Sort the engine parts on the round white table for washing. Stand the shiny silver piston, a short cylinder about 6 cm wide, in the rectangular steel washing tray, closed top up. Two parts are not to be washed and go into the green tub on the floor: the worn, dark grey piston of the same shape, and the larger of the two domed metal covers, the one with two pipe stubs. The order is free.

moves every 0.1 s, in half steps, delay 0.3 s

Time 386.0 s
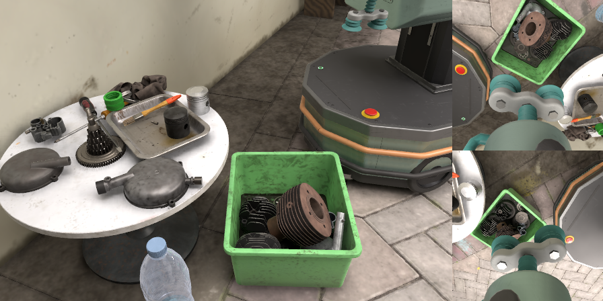C538 R512551500500600494560504580040e534481571 L556563411491599506403493476040e588468466

hold
R500506500 L500504500
R500518500e500518500 L500518500e500518500
R500534500e500536500 L500536500e500536500
R500548500e500546500 L500548500e498546499
R500552500e496548501 L500552500e497546497
R500550500e498546501 L500550500e497544497
R500544500e500544500 L500544500e500544500
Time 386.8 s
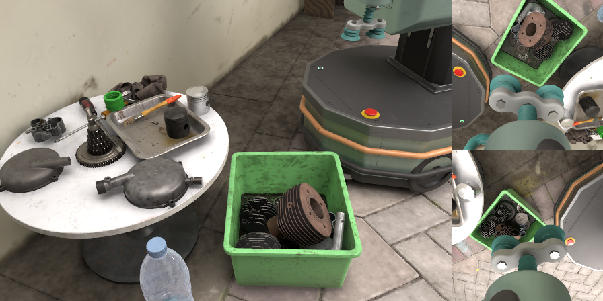C538 R512556500501600494560504580040e534485571 L556569411491599506403493476040e588471466

R500538500e502542501 L500538500e501542502
R500530500e506538500 L500530500e507540504
R500516500e506524500 L500516500e507526504
hold
hold
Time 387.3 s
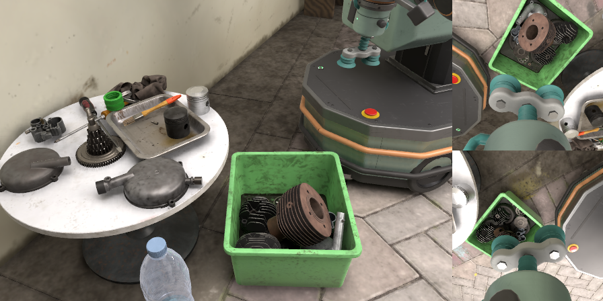C538 R512569500501600494560504580040e533497571 L556581411491599506403493476040e587483466

hold
hold
R500502508499502504500 L490504499499504502500
R497500518496504507500 L478506497497510503500
R491500529492508512500 L463508497494518506500
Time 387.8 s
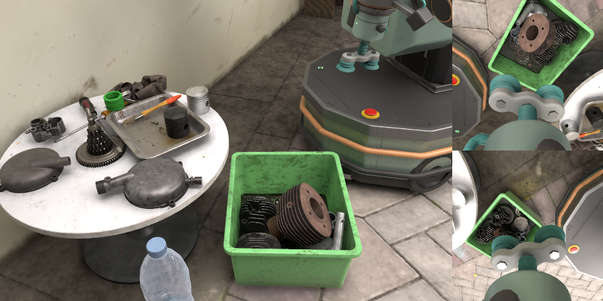C538 R512570500500600494560504580040e534500571 L556582411491599506403493476040e588486466

R491500537490510518500 L451508496491524510500
R488500546487514523500 L439512494490530512500
R486498554484514524500 L431514492488532513500
R484498558484516526500 L427516492488534513500
R484500558484516526500 L425514492486534512500
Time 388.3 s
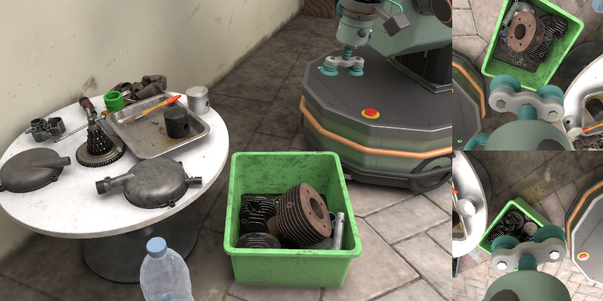C538 R511570507489599489564516575040e534500580 L548584410487599503401487491040e585488465

R487500548485512523500 L428514490486534512500
R490500541487510517500 L428514490484534512500
R493500529490508514500 L427514492484534512500e460526500
R495500522493506508500 L427514492482534511500
L427516492482534511500
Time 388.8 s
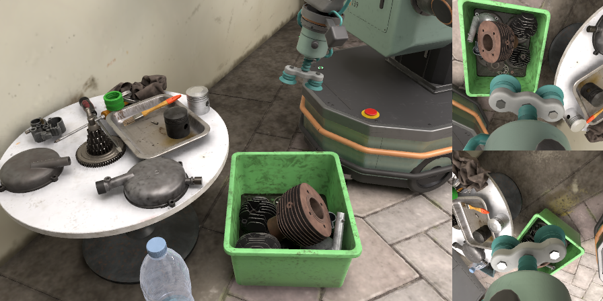C538 R507570521466591477566540563040e536501600 L529587408477597498405478523040e576492463

R499500504499500502500 L428516490480534511500e478518483
L428516490481532509500
L430512491481532509500
L427514492479532508500
L427514492479532508500e474522484
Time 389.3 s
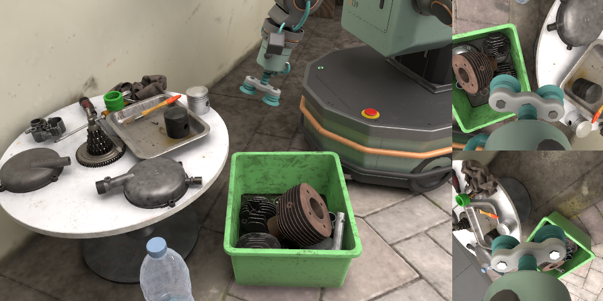C538 R506570525460588474566547559040e538502607 L510592406466594491419476554040e567499461

L427514492479530508500e476524482
L428514490477530508500
L427516492477530508500
L430514491477530508500
L438512491479526506500
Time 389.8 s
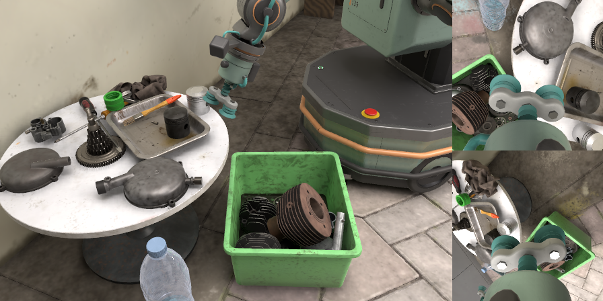C538 R506570525460588474566547559040e538502607 L491596404457589486440484578040e560505457

L445510494480522504500
L459506496484516504500
L476504497491510503500
L489502496495506503500
hold
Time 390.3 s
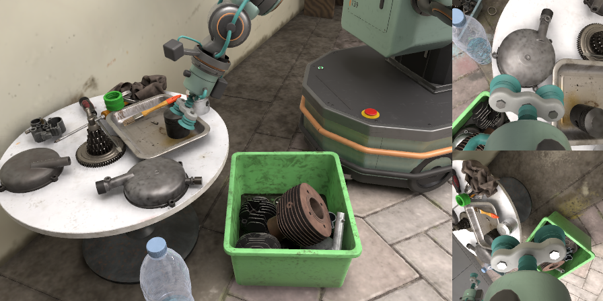C538 R506570525460588474566547559040e538502607 L474599402449584481461498592040e552515456

L500500500
hold
L500500500500500500460
L496506499501500496500
L493512496503500490500
L487522494507500483500
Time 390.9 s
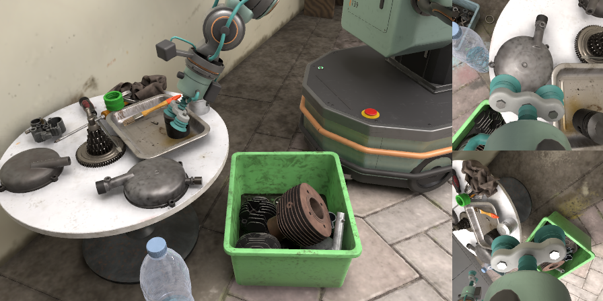C538 R506570525460588474566547559040e538502607 L472600402448583480464500593040e550517456

L483530493509500478500
L478540491511500472500
L474544490511500470500
L472546489514498469500
L474546490514500469500
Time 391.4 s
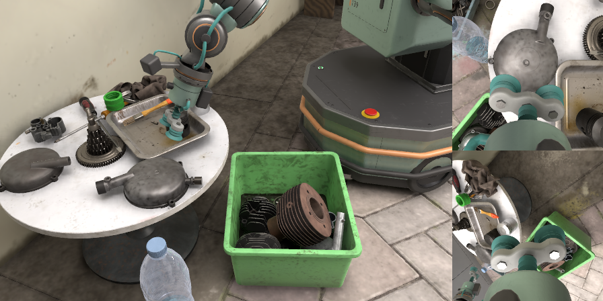C538 R506570525460588474566547559040e538502607 L469605400459590484464500593000e547522450

L476550489511500470500
L481552488508500475500
L488548490504500487500
L493542496
L494532498
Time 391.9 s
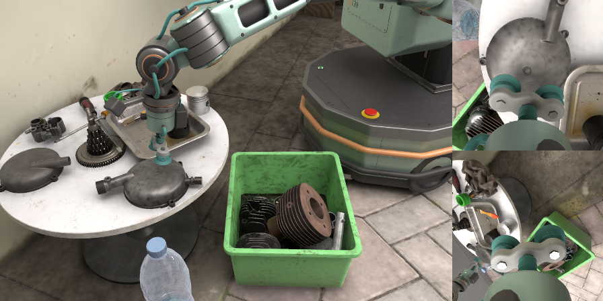C538 R506570525460588474566547559040e538502607 L462617398487599495464500593000e542545430

L496524499
L498512499
hold
hold
L499488498
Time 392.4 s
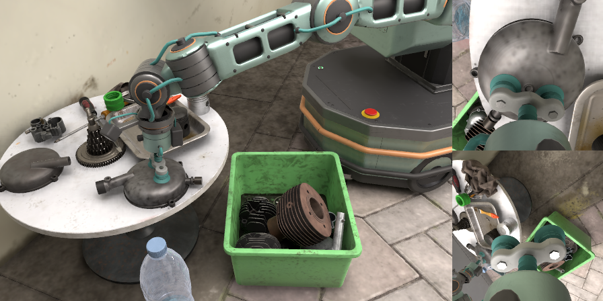C538 R506570525460588474566547559040e538502607 L461626397490599496464500593000e541561425

L500468494498500501500
L499436491496498505500
L502416494495494511500e506420514
L509416511492490520500e507380552
L523422528492484527500
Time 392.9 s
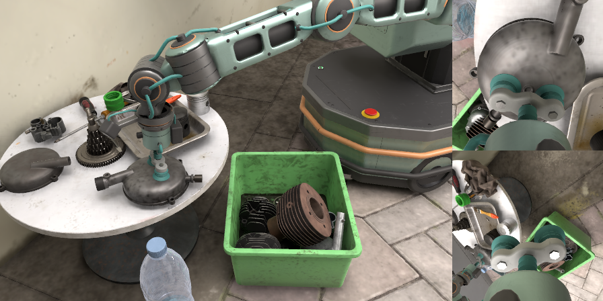C538 R506570525460588474566547559040e538502607 L461622396490599496463500593000e541560424

L546440549496482528500
L564462565501482523500
L575482575504482520500
L577490578507482519500e546418596
L580496581507482519500e561416569
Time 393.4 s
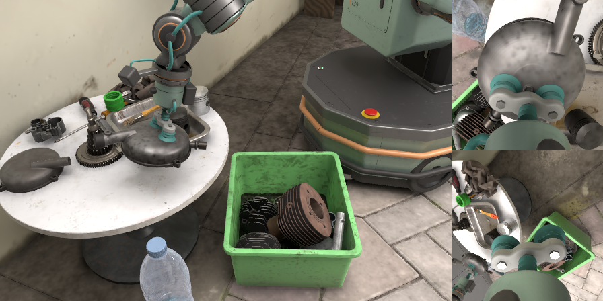C538 R506570525460588474566547559040e538502607 L467604403471595489452496588000e544531442

L580500579507482517500e567420541
L585508578510482514500e569428521
L584512574509482511500e564438503
R501500498 L583522569510482507500e557448484
L585530566511482505500e546462481
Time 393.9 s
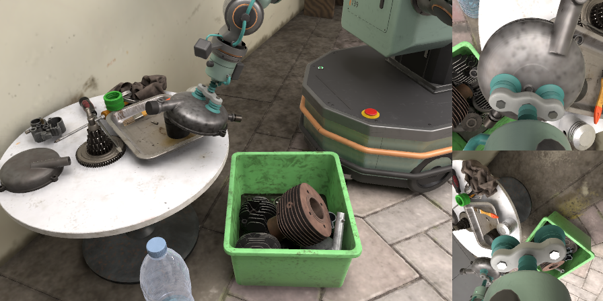C538 R506570525460588474566547559040e538502606 L488602423457589489439481577000e557508464

L584542559511482499500e530478478
L584552553508482494500e511492491
L576564546505480489500e487510496
L566576539502478486500e466526500
L549588532495476482500e446546498
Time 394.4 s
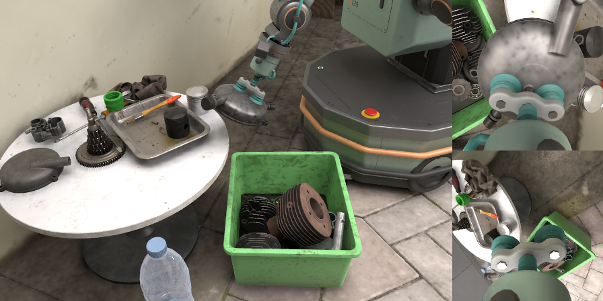C538 R506570524460588474566547559040e538502606 L510610440455589489428471563000e571496461

L531592522488474478500e431564506
L509590511482476476500e425578513
L497586503478478477500e425588513
L489586501475478478500e428598509
L487586500475478478500e432606504
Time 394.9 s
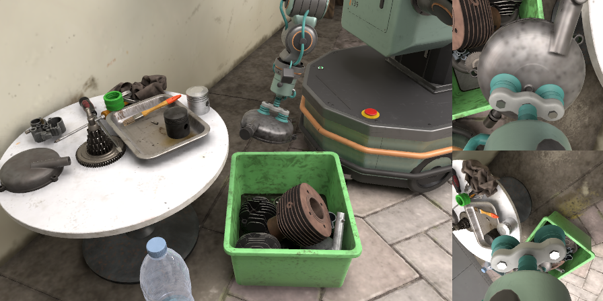C538 R506570524460588474566547559040e538502606 L524632448472594479413485546000e560504460

L485592500479482481500e436620491
L484602497481486486500e442632484
R500500500 L487608496486492490500e454630492
L489604496493496496500e469616507
L490592497496500499500e480596504
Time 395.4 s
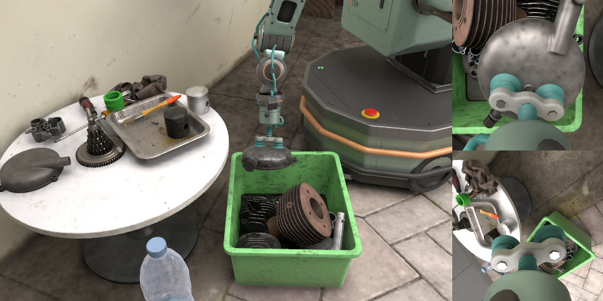C538 R506570524460588474566547559040e538502606 L520656448496591458405509529000e542530460

L494578498e488582492
L497558497e493564488
L498540499
L498520499
hold
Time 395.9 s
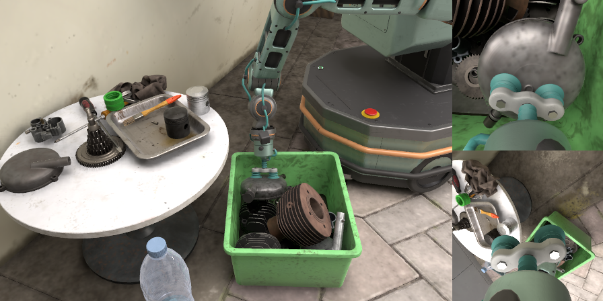C538 R506570524460588474566547559040e538502606 L518680447501589454404514526000e534559458

hold
hold
L500500500
L500504500
L500508500
L500510500
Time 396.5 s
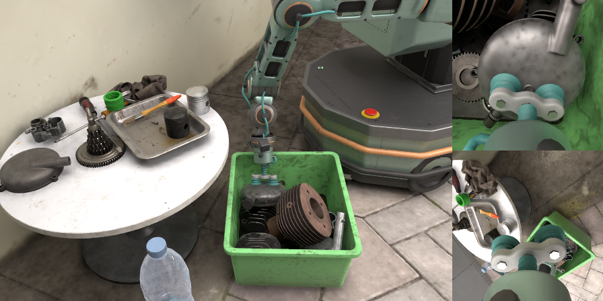C538 R506570524460588474566547559040e538502606 L518684447500589454404514526000e534565457

L500510500
L500510500
L500510500
L500498500
L502494501
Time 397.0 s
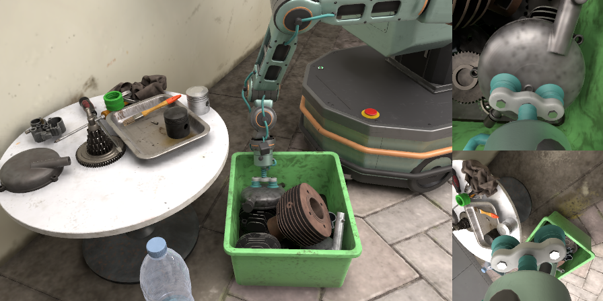C538 R506570524460588474566547559040e538502606 L518687447500589454404513526000e534567458

hold
hold
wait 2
L500500500498500499530
L502500501
hold
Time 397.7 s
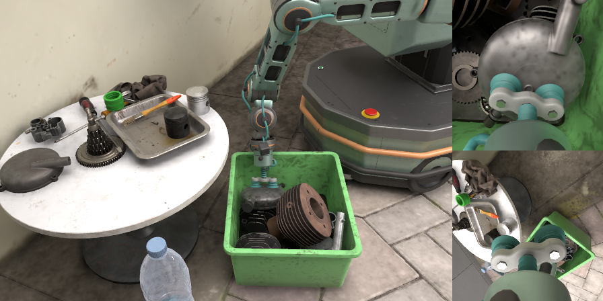C538 R506570524460588474566547559040e538502606 L518687447500589454404513526000e534567458

hold
hold
hold
hold
L501484504
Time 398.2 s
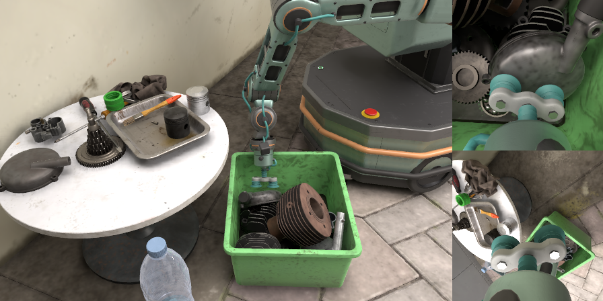C538 R506570524460588474566547559040e538502606 L518687447500588453404514526040e534568458

L501466509
L505440510
L510420507502500501500
L513400504505498506500
L516394503509496511500
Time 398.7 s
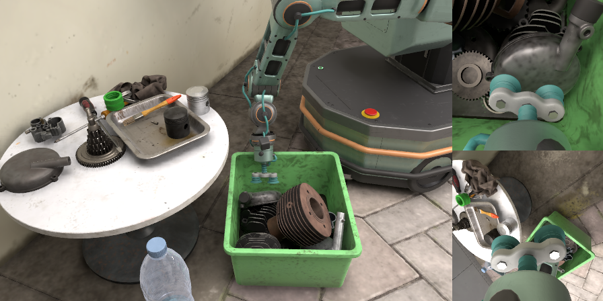C538 R506570524460588474566547559040e538502606 L519682448500588453404514526040e534564458

L516398503515494519500
L516410503520492525500
L514418502525490528500
L512428502527490529500
L506430500525490528500
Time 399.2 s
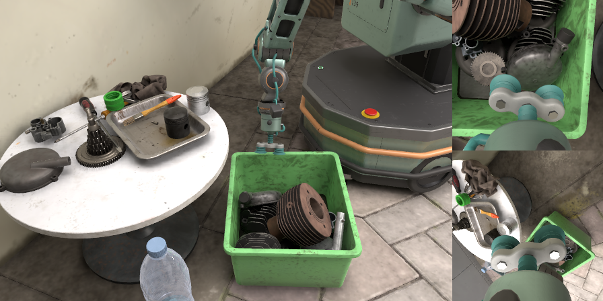C538 R506570524460588474566547559040e538502606 L522657449491591460403501524040e539540452

L498430499525488528500
L484426497525486528500
L471426493525484527500
L451424489526482525500
L433424486525480522500
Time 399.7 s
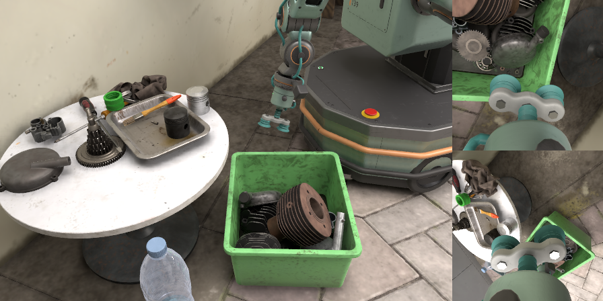C538 R506570524460588474566547559040e538502606 L524637450470593480405471511040e552520434

L415428483521478519500
L408436480518476516500e524498470
L402442478517476513500e508506480
L404446479515478511500e498506493
L408450480514480510500
